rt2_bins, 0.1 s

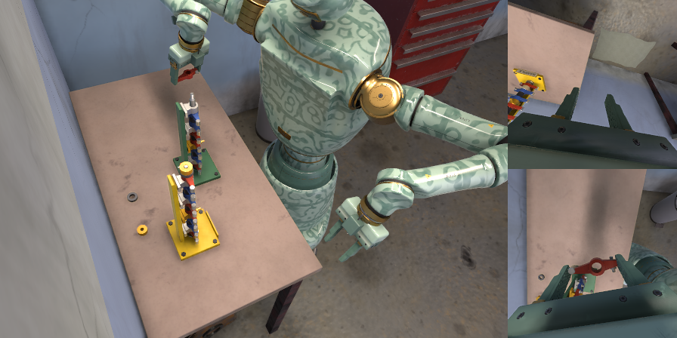R 356 -260 268, 3 -22 -98, -100 -8 -1, 81. L 405 400 206, 42 -9 -90, 21 98 0, 48. Base. Camera 869 511 1018, -46 -40 -80, -74 67 8

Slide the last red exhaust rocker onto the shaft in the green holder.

0 129 132 133 128 128 143 90 128 128 128 128 128 128 144 128 128 128
